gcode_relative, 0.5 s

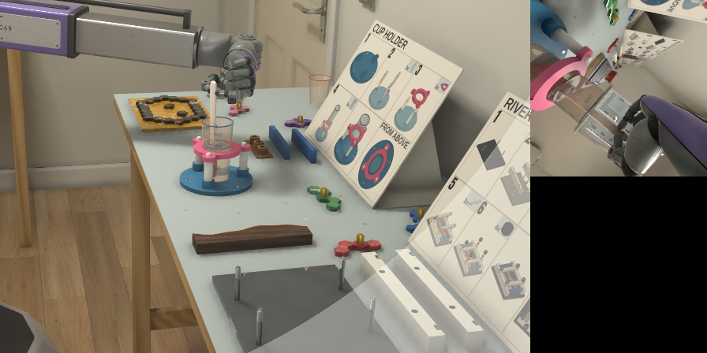R 703 -300 189, -69 -72 -2, 72 -69 0, 0, tips 18 37 104, 19 58 104, 7 33 70, -8 29 64, -17 31 56. Base. Camera 818 -1889 659, 0 93 -37, 100 2 4

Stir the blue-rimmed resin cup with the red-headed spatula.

G91 G1 X20.3 Y29.9 Z-0.3
